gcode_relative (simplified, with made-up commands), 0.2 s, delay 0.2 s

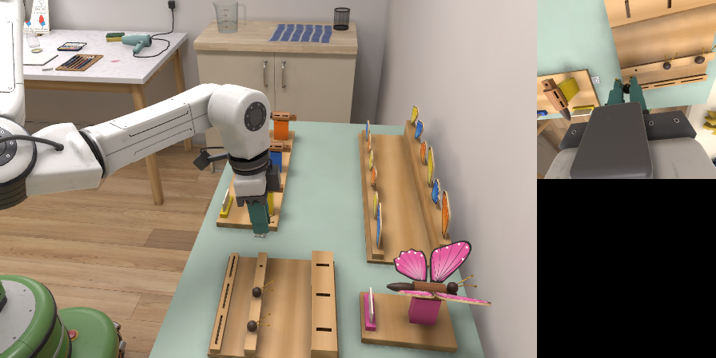R 726 -132 113, 12 -1 -99, -7 -100 0, 15. Base. Camera 759 -765 638, -2 83 -56, 100 2 -2

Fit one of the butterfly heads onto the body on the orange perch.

G91 G1 X4.4 Y31.9 Z6.7 A0.0 B0.0 C-0.5 S0.0
